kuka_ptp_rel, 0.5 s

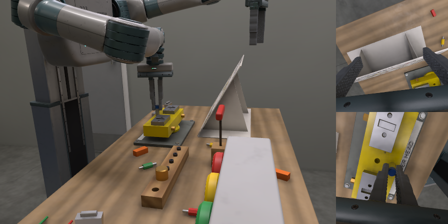R joints 77 13 -95 126 -106 91 3, 380 20 107, 0 0 -100, -93 -36 0, 15. L joints 102 31 -92 76 99 -97 46, 706 219 338, 0 0 -100, 0 -100 0, 128. Torso joints 776. Base. Camera 915 -899 387, -45 85 -27, 89 46 -4

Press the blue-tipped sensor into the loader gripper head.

R: PTP_REL {A1 -0.97, A2 0.03, A3 -0.94, A4 -0.57, A5 -1.44, A6 -0.51, A7 -0.37}
R: GRIP(0.2)
